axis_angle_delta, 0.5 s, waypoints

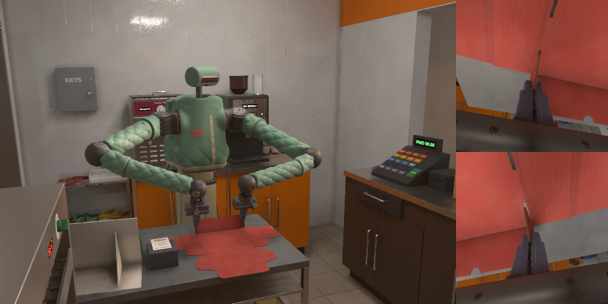R 611 -171 73, -34 1 -94, -4 -100 0, 2. L 620 69 73, -33 0 -94, -4 -100 1, 2. Base. Camera 2336 -550 775, -93 30 -19, 31 95 -2

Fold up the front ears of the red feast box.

right position: 1.0 0.6 -0.6; rotation: 0.08 1.00 -0.03 6.9; gripper: 0.0
left position: 1.0 0.6 -0.7; rotation: 0.09 1.00 -0.02 7.5; gripper: 0.0
